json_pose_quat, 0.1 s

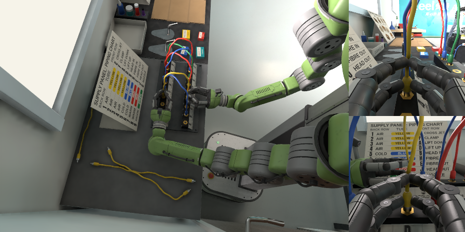R 422 -105 875, 98 18 7, 18 -98 1, 0, tips 18 -2 146, 18 8 148, -18 11 145, -18 -11 145. L 545 -77 877, 19 -98 3, -98 -20 -2, 0, tips 18 8 147, 18 -6 147, -18 -10 145, -18 12 145. Base. Camera 383 388 1776, 8 -38 -92, -96 -28 3
{"right": {"position": [0.422, -0.105, 0.875], "rotation": [0.063, -0.680, -0.063, -0.728], "gripper": 0.000, "thumb": [0.018, -0.002, 0.146], "index": [0.018, 0.008, 0.148], "middle": [-0.018, 0.011, 0.145], "ring": [-0.018, -0.011, 0.145]}, "left": {"position": [0.545, -0.077, 0.877], "rotation": [0.450, 0.533, -0.447, 0.560], "gripper": 0.000, "thumb": [0.018, 0.008, 0.147], "index": [0.018, -0.006, 0.147], "middle": [-0.018, -0.010, 0.145], "ring": [-0.018, 0.012, 0.145]}, "base": [0.000, 0.000, 0.000]}

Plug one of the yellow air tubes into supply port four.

{"right": {"position": [0.423, -0.104, 0.875], "rotation": [0.062, -0.680, -0.063, -0.728], "thumb": [0.019, -0.011, 0.145], "index": [0.018, 0.008, 0.144], "middle": [-0.018, 0.009, 0.143], "ring": [-0.018, -0.010, 0.143]}, "left": {"position": [0.544, -0.077, 0.878], "rotation": [0.454, 0.529, -0.443, 0.564], "thumb": [0.018, 0.011, 0.144], "index": [0.018, -0.009, 0.144], "middle": [-0.018, -0.010, 0.144], "ring": [-0.018, 0.010, 0.143]}}
